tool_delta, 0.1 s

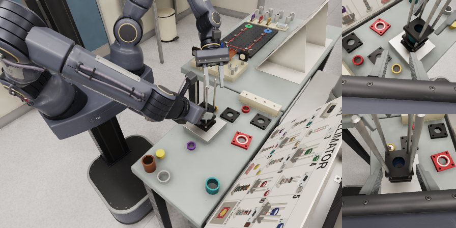R 44 521 508, 50 69 52, 72 0 -69, 62. L 103 510 618, 2 65 -76, -100 0 -3, 38. Base. Camera 630, -7 72 69, 100 9 0

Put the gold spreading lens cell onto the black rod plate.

R482501470497500503500 B500500500
